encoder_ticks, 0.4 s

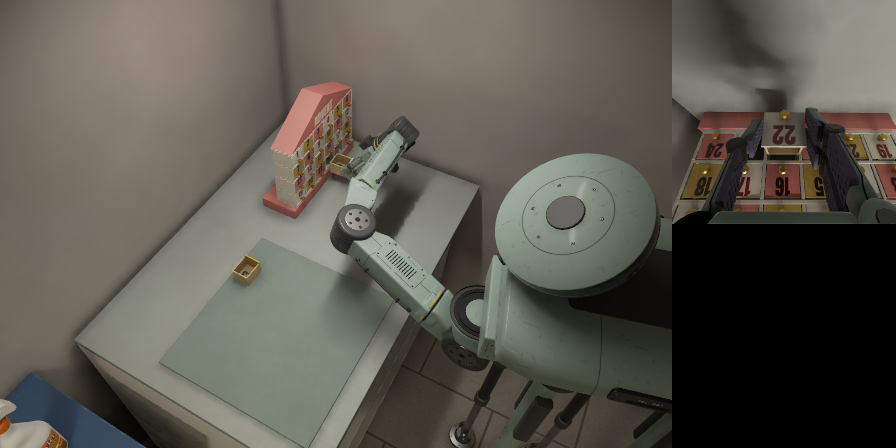R joints 21 105 92 83 -68 -90 -90, 633 -548 79, 59 -14 -79, 24 97 0, 49. Torso joints 551. Base. Camera 352 644 1255, 18 -62 -76, -97 -26 -1
2283,3247,3092,2993,1274,1023,1029,49,551,0,0,2048

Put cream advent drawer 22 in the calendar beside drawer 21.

2280,3247,3091,2993,1278,1029,1032,40,551,0,0,2048
